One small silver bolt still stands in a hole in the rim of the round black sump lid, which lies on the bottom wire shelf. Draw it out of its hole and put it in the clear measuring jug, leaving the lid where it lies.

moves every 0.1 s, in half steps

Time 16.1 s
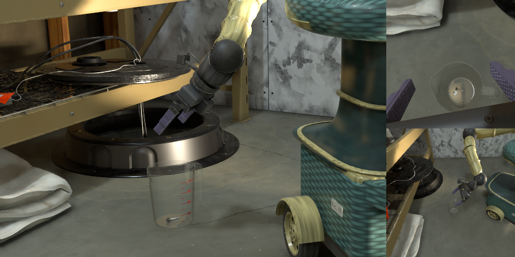C515 R485593629440574530545500589110e547508673

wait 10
R502498502
hold
R500500502
done
